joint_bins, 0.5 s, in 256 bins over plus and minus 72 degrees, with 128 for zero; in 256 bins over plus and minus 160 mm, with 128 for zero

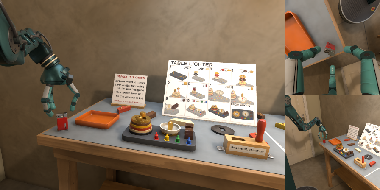R joints -15 25 74 -40 -95 -99, 528 44 89, 0 0 -100, -32 95 0, 72, tips 0 -44 152, 38 22 152, -38 22 153. Torso joints 832. Base. Camera -97 -226 300, 97 -5 -24, -5 -100 4

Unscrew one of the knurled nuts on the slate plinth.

134 129 139 133 122 149 81 128 138 128 119 123 128 138 122 128 128 128 128 128
